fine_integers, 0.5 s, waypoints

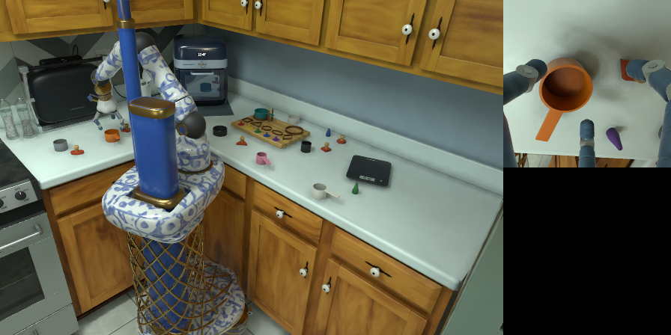R 191 521 75, 24 14 -96, 86 -48 14, 89, tips 0 -53 147, 45 26 147, -46 26 147. Base. Camera -1049 -700 795, 81 32 -50, 40 -92 4
19099,52067,7459,26674,15967,4398,8919,0,-5283,14657,4512,2600,14688,-4579,2644,14685,0,0,0

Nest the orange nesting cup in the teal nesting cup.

19046,52325,5312,26672,15978,4402,8965,0,-5306,14727,4505,2653,14687,-4612,2655,14686,3,5,5
